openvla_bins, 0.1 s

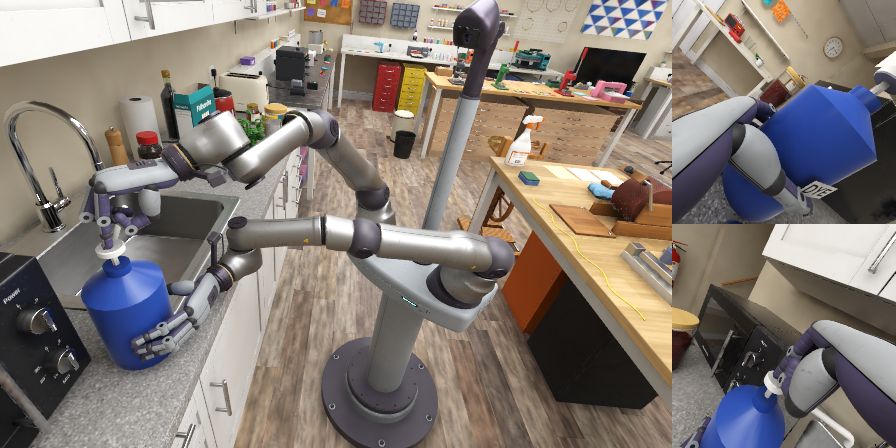R -363 25 532, -41 90 16, -69 -19 -69, 0, tips 24 49 88, 22 52 137, 6 37 99, -11 31 88. L -371 177 637, -92 22 -33, -40 -55 73, 106, tips 16 17 134, 29 -119 135, 6 -117 138, -18 -117 133. Camera 616, 9 -82 -56

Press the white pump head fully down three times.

129 125 126 128 128 128 0 128 128 128 128 128 128 128 128 128 128 128 128 128 128 128 128 128 128 250 128 128 128 128 128 128 128 128 128 128 128 128
